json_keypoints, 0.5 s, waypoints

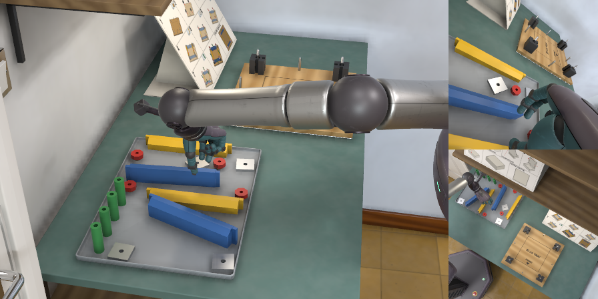R 654 1 903, 0 0 -100, -25 -97 0, 39, tips 15 20 124, 23 74 125, 6 74 126, -10 40 66, -22 39 60. Base. Camera 391 1155 1755, 15 -81 -57, -98 -18 0
{"arm": {"points": [654.8, 1.8, 1022.8, 661.7, 29.9, 902.7, 647.3, -27.1, 902.9], "thumb": [14.9, 20.3, 123.9], "index": [23.5, 74.2, 125.2], "middle": [6.5, 74.1, 125.6], "ring": [-9.7, 40.2, 66.2], "little": [-21.6, 39.2, 59.9]}, "base": [0.0, 0.0, 0.000]}

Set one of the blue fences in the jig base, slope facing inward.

{"arm": {"points": [674.8, 103.4, 994.7, 684.6, 130.8, 874.7, 664.3, 75.9, 874.8], "thumb": [14.6, 19.7, 124.0], "index": [23.5, 74.6, 125.3], "middle": [6.4, 74.1, 125.7], "ring": [-9.7, 40.3, 66.3], "little": [-20.8, 39.1, 59.1]}}
